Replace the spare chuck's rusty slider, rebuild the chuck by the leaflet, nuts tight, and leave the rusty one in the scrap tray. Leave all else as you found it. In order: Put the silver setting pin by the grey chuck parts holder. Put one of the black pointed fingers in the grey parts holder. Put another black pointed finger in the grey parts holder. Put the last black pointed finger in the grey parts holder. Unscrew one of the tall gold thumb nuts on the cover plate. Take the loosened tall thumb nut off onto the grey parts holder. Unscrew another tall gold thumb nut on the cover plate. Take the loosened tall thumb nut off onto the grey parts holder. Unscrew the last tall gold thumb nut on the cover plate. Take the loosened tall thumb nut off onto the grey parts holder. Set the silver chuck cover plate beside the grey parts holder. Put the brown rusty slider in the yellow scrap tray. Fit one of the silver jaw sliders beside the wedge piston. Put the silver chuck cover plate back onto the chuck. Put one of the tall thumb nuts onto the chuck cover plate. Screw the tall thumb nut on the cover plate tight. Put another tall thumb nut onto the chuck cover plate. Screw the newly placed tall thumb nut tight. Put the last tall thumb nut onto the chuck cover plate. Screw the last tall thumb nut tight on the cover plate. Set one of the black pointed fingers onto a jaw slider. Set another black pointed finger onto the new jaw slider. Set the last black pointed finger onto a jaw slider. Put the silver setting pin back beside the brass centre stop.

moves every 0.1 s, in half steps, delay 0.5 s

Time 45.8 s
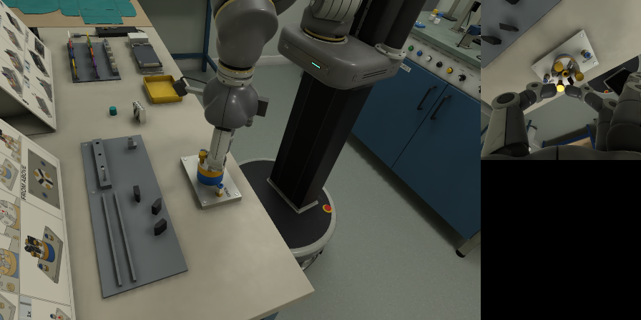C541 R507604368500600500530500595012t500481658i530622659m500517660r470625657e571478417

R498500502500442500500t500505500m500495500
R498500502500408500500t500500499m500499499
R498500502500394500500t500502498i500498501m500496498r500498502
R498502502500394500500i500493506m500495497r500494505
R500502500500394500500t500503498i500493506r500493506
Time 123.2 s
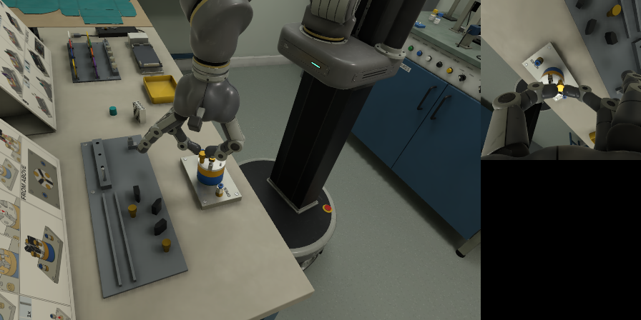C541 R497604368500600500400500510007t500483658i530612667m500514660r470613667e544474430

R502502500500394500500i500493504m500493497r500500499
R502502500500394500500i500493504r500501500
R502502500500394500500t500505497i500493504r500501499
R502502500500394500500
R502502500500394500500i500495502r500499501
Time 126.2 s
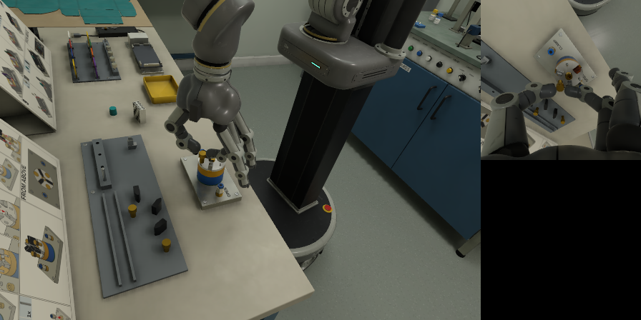C541 R497604368500600500590500457013t500480658i530597675m500516660r470601673e521477445

R500500500500606500500
R498500500500606500500r500501499
R498500502500606500500
R500500502500606500500
R502500502500606500500r500502498
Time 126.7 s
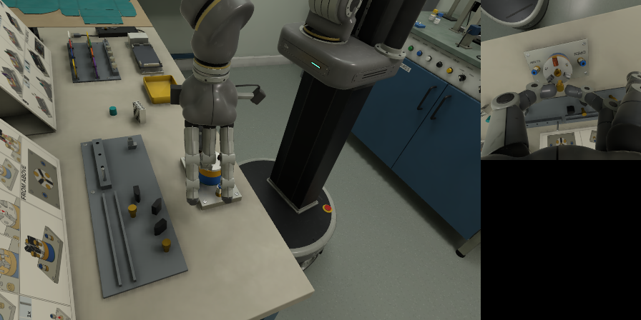C541 R497604368500600500508500400013t500481658i530621660m500517660r470622659e528475440

R500498500500606500500r500503497
R500498500500606500500
R500500502500606500500i500501499r500504496
R500500502500606500500
R500500500500606500500
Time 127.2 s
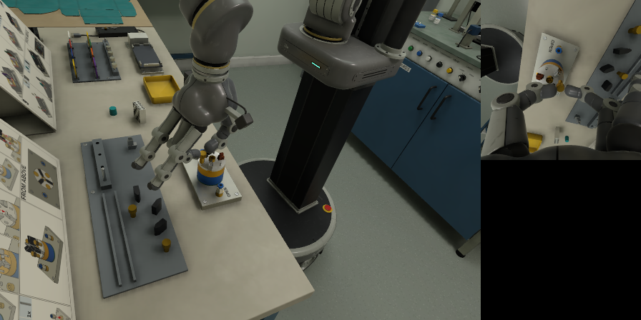C541 R497604368500600500418500443013t500481658i530624658m500517660r470622660e536474435

R500500500500606500500
R500500500500606500500
R502500502500606502500e525504484
R502500502502606502500
R500500500500606500500
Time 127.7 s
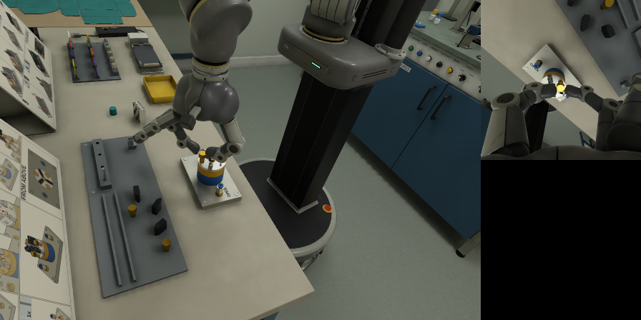C541 R497604369500600500409500542012t500481658i530625657m500517660r470622660e543474430

R500502498500606500500
R502500500500602500500
R502498500500568500500
R500500502500526500500
hold
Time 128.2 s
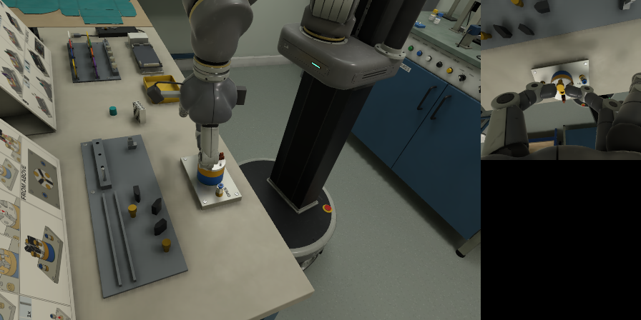C541 R497604369500600500490500600012t500481658i530625657m500517660r470622660e551475425

hold
R500500500500490500500t500502500m500498500r500503497
R500500500500474500500t500505500m500495500
R498500500500440500500
R498500500500410500500t500499500m500495500
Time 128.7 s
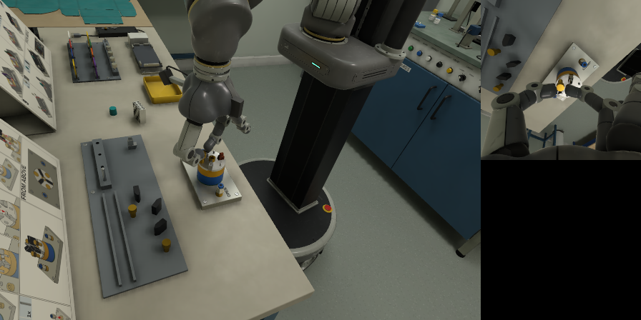C541 R497604369500600500551500586012t500481658i530625657m500517660r470622660e557476421

R498500502500396500500t500500499i500499501m500497498r500503497
R498500500500392500500t500502498i500494505m500495497r500501499
R500502498500392500500i500493506m500496497r500498501
R500502498500394500500t500504498i500492506r500497502
R500502498500394500500t500503499i500492506r500498501
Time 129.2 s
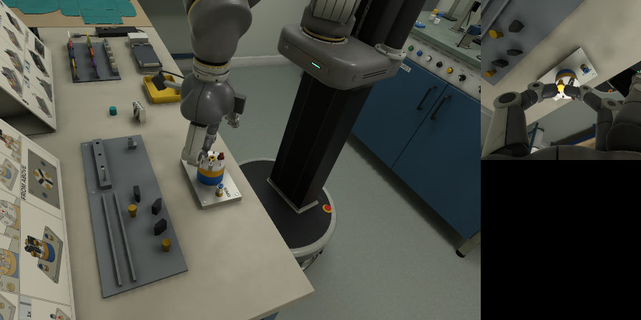C541 R497604368500600500519500598008t500483658i530625657m500515661r470621660e555476422

R500502498500394500500i500492506r500501499
R500500500500394498500t500503499i500493505m500495498r500502498
R500502500500392498500t500504499i500492505m500494498r500502499
R500502498500392500500t500504498i500492505m500493497r500501500
R500502498500394500500i500492505r500499500
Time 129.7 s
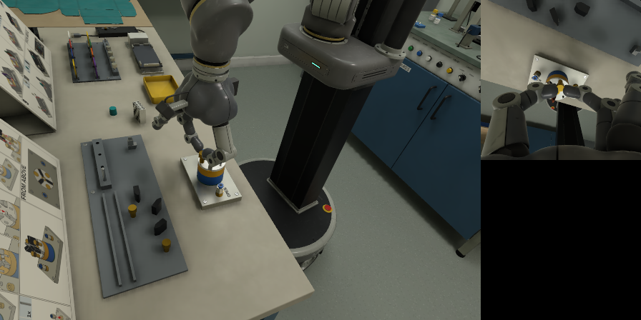C541 R497604369500600500425500566007t500483657i530617663m500514659r470614666e547474428

R500502498500394498500t500505498i500492505r500497502
R502502498500394498500i500493504
R502502500500394500500
R502502500500394500500
R502502500500394500500
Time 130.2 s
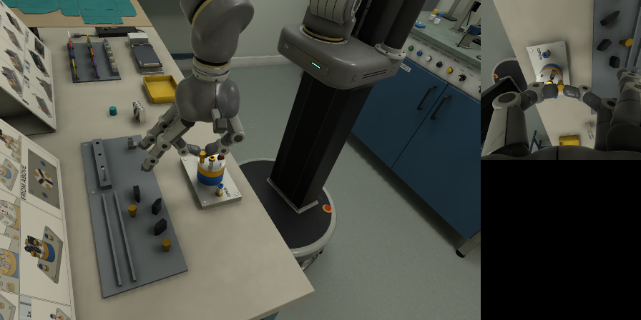C541 R497604368500600500405500468007t500483658i530606671m500514659r470612668e539474433

R502502500500394498500
R502502500500394498500i500498500r500502499
R502502500500394500500
R502502500500394500500i500498501
R502502500500392500500
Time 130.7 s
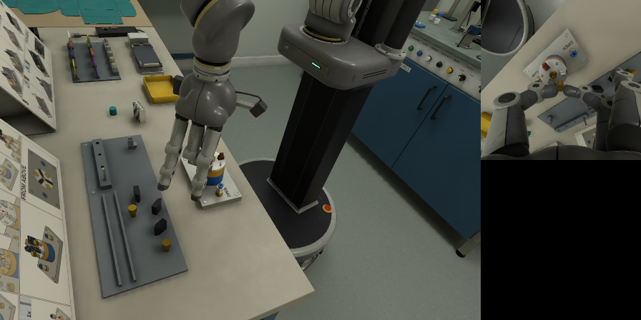C541 R497604368499600500479500402007t500483658i530598675m500514660r470606671e532474438

R502502500500394500500
R502502500500398500500e467514516
R502504500500400500500
R500504500500398500500
R500502500502398500500
